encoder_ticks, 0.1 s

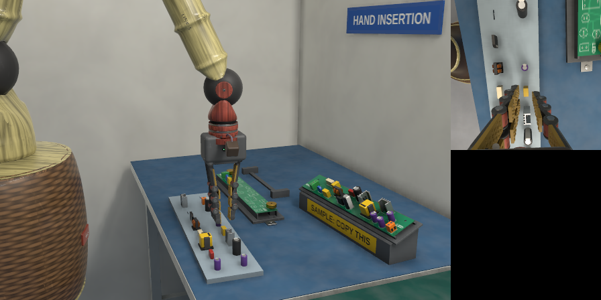R joints 1 17 39 100 0 25 -102, 513 -8 66, -1 0 -100, 98 19 -1, 22. Torso joints 266. Base. Camera 450 -993 466, 7 97 -25, 100 -7 -2
2060,2237,2487,3188,2048,2333,884,22,266,0,0,2048

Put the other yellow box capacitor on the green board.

2060,2241,2481,3191,2048,2332,885,22,266,0,0,2048
